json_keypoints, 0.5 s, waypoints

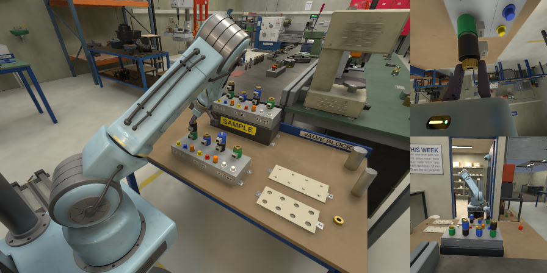R 564 156 162, -12 49 -87, -97 -23 0, 27. Base. Camera -3 -343 572, 67 50 -55, 60 -80 0
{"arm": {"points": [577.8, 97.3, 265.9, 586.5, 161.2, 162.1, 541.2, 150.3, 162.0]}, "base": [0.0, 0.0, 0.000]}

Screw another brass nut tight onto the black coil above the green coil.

{"arm": {"points": [581.3, 106.6, 270.0, 591.7, 165.1, 161.3, 534.8, 141.4, 160.6]}, "base": [0.0, -0.1, 0.000]}
